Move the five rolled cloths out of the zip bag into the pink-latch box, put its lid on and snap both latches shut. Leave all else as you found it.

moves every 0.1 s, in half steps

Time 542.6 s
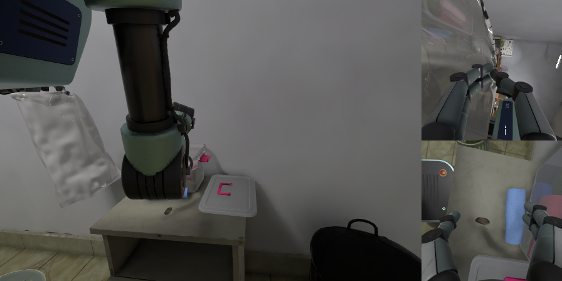C514 R451572414459591503495494600111t500435646i512563647m488563647e474532334 L382497421597525498525403499000t500505647i512494648m488494648e321516350

R502498499502500499500
hold
hold
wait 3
R500502500t500501500
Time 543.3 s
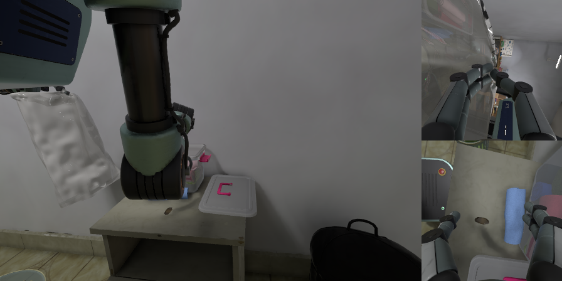C514 R451572414460591504495494600111t500435646i512563647m488563647e474533333 L382497421597525498525403499000t500505647i512494648m488494648e321516350

R498518507500502500500
R496538517500506500500
R496550523500506500500
R496554523500506500500
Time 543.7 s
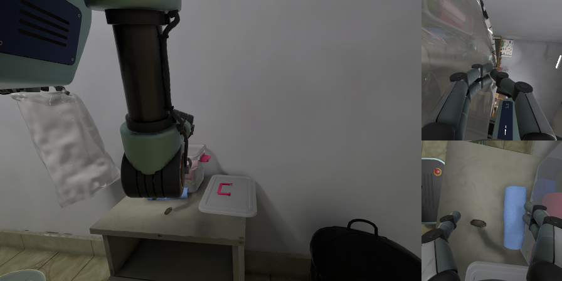C514 R450579417460591504497494600111t500436646i512563647m488563647e474532335 L382497421597525498525403499000t500505647i512494648m488494648e321516350

R498552518
R500548513
R502540510
R501534508
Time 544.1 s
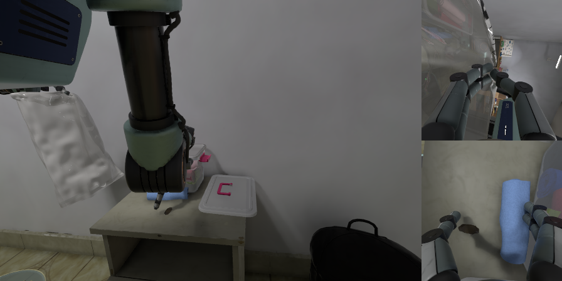C514 R450589420460591505499494600111t500436646i512563647m488563647e474531338 L382497421597525498525403499000t500505647i512494648m488494648e321516350

R500522504
hold
hold
Rt500504500i500497500m500496500
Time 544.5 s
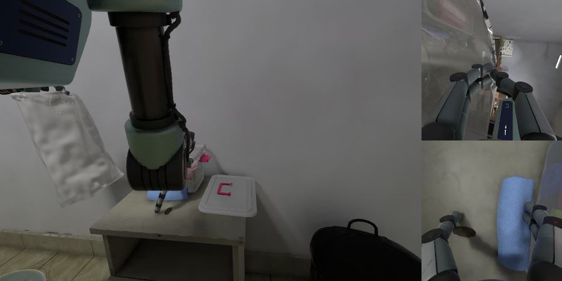C514 R450592421460591505499494600110t500436646i512563647m488563647e474531339 L382497421597525498525403499000t500505647i512494648m488494648e321516350

Rt500505500i500496500m500495500
Ri500496500m500495500
Rt500502500i500496500m500495500
Rt500502500i500496500m500495500
Rt500502500i500496500m500495500
Rt500503500i500496500m500494500
